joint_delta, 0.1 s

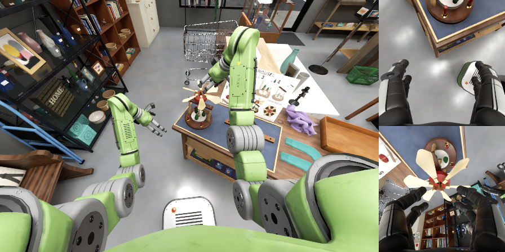R joints 3 14 77 45 135 151 0, 619 -154 335, 36 26 -89, -58 82 0, 59, tips 18 -38 147, 18 37 147, -18 38 146, -18 -38 146. L joints 7 27 -6 107 143 155 151, 560 143 128, 19 -42 -89, -88 -47 3, 126, tips 18 74 147, 18 -74 147, -18 -74 147, -18 74 147. Torso joints 762. Base. Camera 105 -7 738, 57 -6 -82, -10 -100 0

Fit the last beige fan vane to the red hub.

R507469570472438548484501t500500500i500501500 L500501499499501498501500 B500500500
